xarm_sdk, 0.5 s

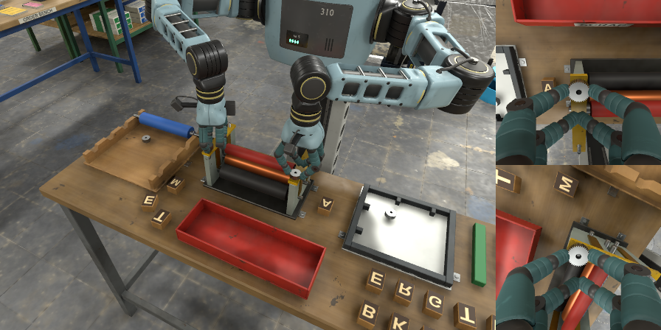R 503 -95 960, 0 0 -100, -92 -40 0, 18, tips 19 -17 129, 19 17 130, -19 5 126, -19 -4 126. L 487 118 959, 0 0 -100, 0 -100 0, 18, tips 19 18 129, 19 -17 130, -19 -5 126, -19 4 126. Base. Camera 1025 273 1469, -65 -35 -67, -46 89 -1
right.set_servo_cartesian([502.5, -95.0, 960.2, 179.8, 0.2, -66.5])
right.set_gripper_position(137)
right.move_thumb(18.9, -16.8, 129.3)
right.move_index(18.6, 17.3, 130.3)
right.move_middle(-18.6, 5.1, 125.9)
right.move_ring(-18.6, -4.0, 125.6)
left.set_servo_cartesian([487.3, 117.6, 959.5, -179.9, 0.2, 0.2])
left.set_gripper_position(137)
left.move_thumb(18.7, 17.5, 129.4)
left.move_index(18.6, -16.6, 130.1)
left.move_middle(-18.6, -4.8, 126.3)
left.move_ring(-18.6, 4.3, 126.3)
base.move(0.0, 0.0, 0.0)

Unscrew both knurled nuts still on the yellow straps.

right.set_servo_cartesian([491.4, -113.5, 961.0, 180.1, 0.1, 3.7])
right.set_gripper_position(24)
right.move_thumb(18.9, 16.2, 110.2)
right.move_index(18.6, -30.6, 91.3)
right.move_middle(-18.6, -28.3, 97.1)
right.move_ring(-18.6, 29.5, 96.5)
left.set_servo_cartesian([501.0, 99.3, 960.0, -180.1, 0.0, 73.2])
left.set_gripper_position(26)
left.move_thumb(18.8, -14.9, 110.0)
left.move_index(18.6, 29.4, 92.8)
left.move_middle(-18.6, 30.0, 95.7)
left.move_ring(-18.6, -30.6, 95.4)
base.move(0.1, 0.0, 0.0)
